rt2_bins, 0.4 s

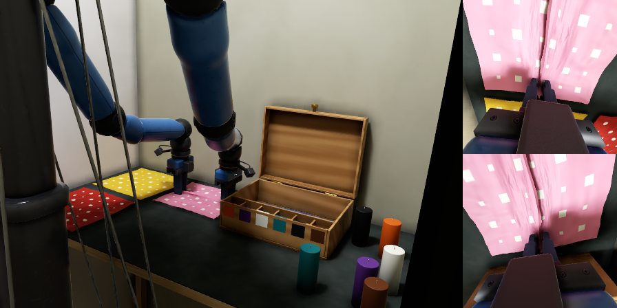R 581 -8 14, 1 0 -100, 100 -2 1, 15. L 585 192 13, 0 0 -100, -100 2 0, 15. Base. Camera -471 -614 527, 84 48 -27, 51 -86 4

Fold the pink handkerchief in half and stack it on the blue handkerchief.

0 128 128 128 128 127 128 227 128 128 128 129 129 128 228 128 128 128
